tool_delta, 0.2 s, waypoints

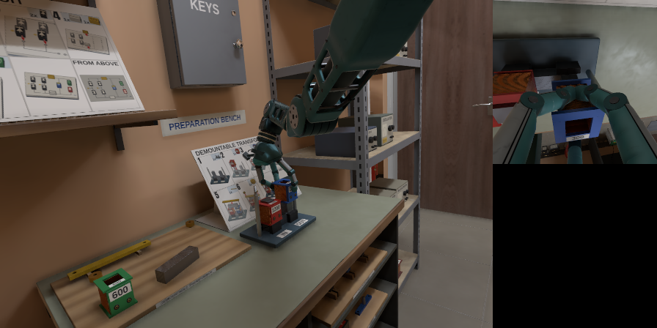R 73 261 860, 21 98 4, 93 -21 30, 33, tips 0 -6 152, 6 3 152, -53 31 152. Base. Camera 1203, -2 20 98, 99 11 0

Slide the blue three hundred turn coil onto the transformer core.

R500497516500500500485t500523485i470483474m537479493 B500500500
